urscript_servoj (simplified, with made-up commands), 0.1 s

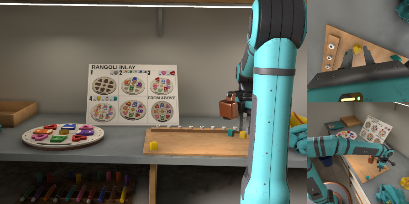R joints -14 -4 116 0 67 -134, 576 133 43, 0 0 -100, -52 -85 0, 31. Camera -779 -64 404, 90 39 -19, 40 -92 2
servoj([-0.2505, -0.0651, 2.0286, 0.0036, 1.1774, -2.3420])
rq_move(182)

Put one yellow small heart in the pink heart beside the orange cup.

servoj([-0.2497, -0.0629, 2.0362, 0.0035, 1.1678, -2.3515])
rq_move(189)
